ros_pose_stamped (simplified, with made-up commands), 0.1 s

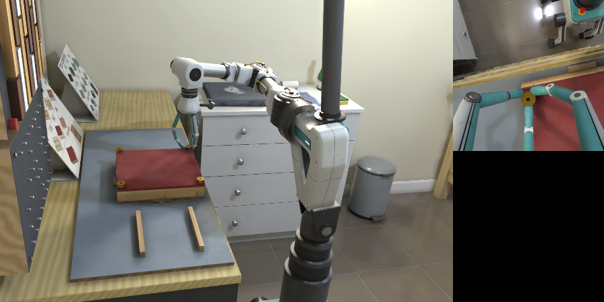R 352 -437 78, -1 -1 -100, 68 74 -1, 18, tips 0 -16 199, 15 2 198, -13 8 199. Base. Camera 617 1049 784, -24 -87 -43, -97 24 7
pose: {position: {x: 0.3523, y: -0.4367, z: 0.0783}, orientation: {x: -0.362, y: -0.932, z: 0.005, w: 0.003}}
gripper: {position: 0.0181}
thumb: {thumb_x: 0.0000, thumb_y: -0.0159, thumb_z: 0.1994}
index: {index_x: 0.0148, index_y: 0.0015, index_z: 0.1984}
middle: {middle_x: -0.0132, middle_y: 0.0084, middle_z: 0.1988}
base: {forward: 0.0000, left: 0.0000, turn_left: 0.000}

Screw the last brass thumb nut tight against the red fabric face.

pose: {position: {x: 0.3552, y: -0.4354, z: 0.0790}, orientation: {x: -0.365, y: -0.931, z: 0.001, w: 0.002}}
gripper: {position: 0.0032}
thumb: {thumb_x: 0.0010, thumb_y: 0.0011, thumb_z: 0.1934}
index: {index_x: -0.0032, index_y: -0.0025, index_z: 0.1924}
middle: {middle_x: 0.0018, middle_y: -0.0056, middle_z: 0.1918}
base: {forward: 0.0001, left: -0.0001, turn_left: 0.000}
